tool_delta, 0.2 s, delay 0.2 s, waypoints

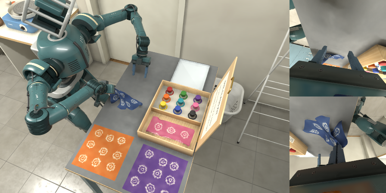R -239 970 793, 20 82 54, -98 13 17, 2. L -81 1013 954, -16 88 -45, 95 1 -32, 68. Base. Camera 1091, -4 79 61, 100 5 0

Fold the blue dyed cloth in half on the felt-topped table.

R546515491506474509498 L501500500500500500500 B500500500
